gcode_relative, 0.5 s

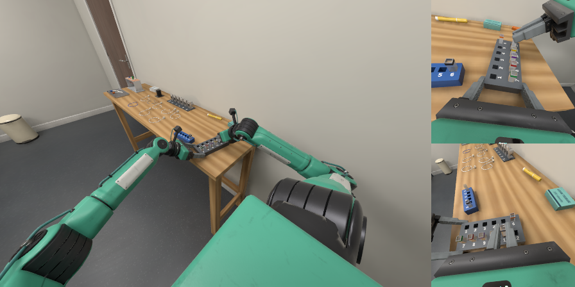R 508 -528 69, 78 -16 -61, -20 -98 1, 12. L 552 -405 20, -16 -84 -52, -98 19 0, 80. Camera 112 -66 504, 53 -57 -62, -73 -68 0

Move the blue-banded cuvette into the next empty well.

T1 G91 G1 X0.4 Y0.2 Z-11.1 A0.0 B0.0 C0.0 S0.0
T2 G91 G1 X0.0 Y0.1 Z0.0 A0.0 B0.0 C0.0 S69.7
